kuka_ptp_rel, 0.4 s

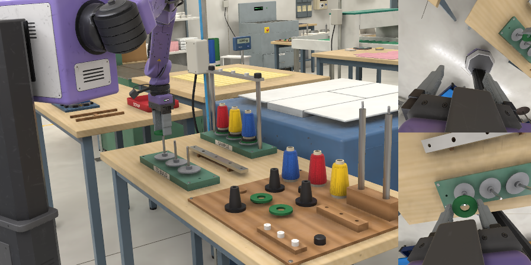R joints 111 -16 29 76 -21 -49 90, 495 24 118, 0 0 -100, -42 -91 1, 58. L joints 171 87 25 131 -34 -124 86, 360 330 364, 0 0 -100, 0 -100 0, 94. Torso joints 837. Base. Camera -784 -1088 534, 77 58 -25, 59 -81 -6

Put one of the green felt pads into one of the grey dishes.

R: PTP_REL {A1 -2.76, A2 -0.16, A3 -0.50, A4 -1.67, A5 -1.78, A6 0.76, A7 0.32}
R: GRIP(53.3)
L: PTP_REL {A1 -0.12, A2 -0.05, A3 -0.04, A4 0.02, A5 -0.21, A6 0.22, A7 -0.12}
